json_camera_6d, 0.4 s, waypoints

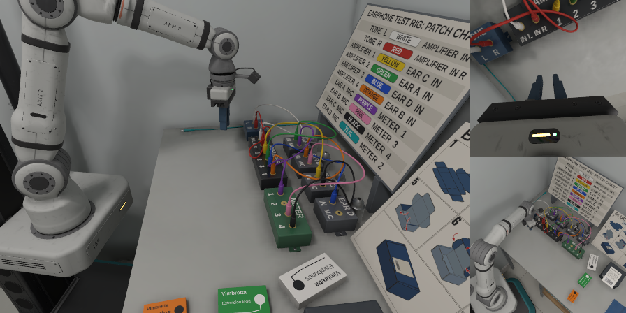R -29 -97 861, 1 85 53, -19 52 -83, 20. Camera 1281, -1 -85 -53
{"arm": {"position": [-0.029, -0.097, 0.861], "rotation": [0.981, 0.095, -0.170, -0.194, 0.522, -0.831], "gripper": 0.020}}

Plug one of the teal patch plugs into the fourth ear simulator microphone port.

{"arm": {"position": [-0.070, -0.124, 0.923], "rotation": [0.879, 0.476, 0.034, -0.248, 0.516, -0.820], "gripper": 0.020}}
